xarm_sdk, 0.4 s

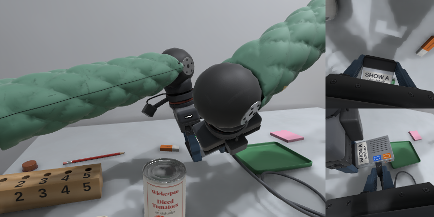R 667 -96 903, 52 -51 -68, -29 -86 43, 15. L 746 -60 866, -7 -22 -97, 95 -32 0, 74. Camera 346 196 1101, 89 -38 -26, -40 -92 -1
right.set_servo_cartesian([666.9, -96.3, 903.0, 148.0, -36.5, 1.8])
right.set_gripper_position(113)
left.set_servo_cartesian([746.3, -59.9, 866.3, 179.9, 13.3, 71.1])
left.set_gripper_position(574)

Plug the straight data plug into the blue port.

right.set_servo_cartesian([665.9, -95.6, 903.8, 148.0, -36.4, 1.8])
right.set_gripper_position(275)
left.set_servo_cartesian([746.8, -60.4, 866.9, 179.9, 13.3, 71.4])
left.set_gripper_position(496)
